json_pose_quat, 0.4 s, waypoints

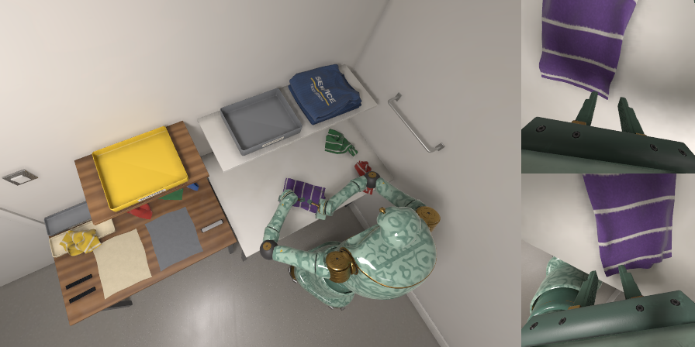R 371 54 804, 16 -13 -98, 76 -62 21, 37. L 501 213 804, 16 -13 -98, -76 62 -21, 37. Base. Camera 178 654 2344, 33 -23 -92, -43 -90 7
{"right": {"position": [0.371, 0.054, 0.804], "rotation": [0.093, 0.898, 0.428, 0.045], "gripper": 0.037}, "left": {"position": [0.501, 0.213, 0.804], "rotation": [0.045, -0.428, 0.898, -0.094], "gripper": 0.037}, "base": [0.000, 0.000, 0.000]}

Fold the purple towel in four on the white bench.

{"right": {"position": [0.376, 0.046, 0.757], "rotation": [0.022, 0.906, 0.423, 0.009]}, "left": {"position": [0.509, 0.205, 0.757], "rotation": [0.010, -0.421, 0.907, -0.021]}}
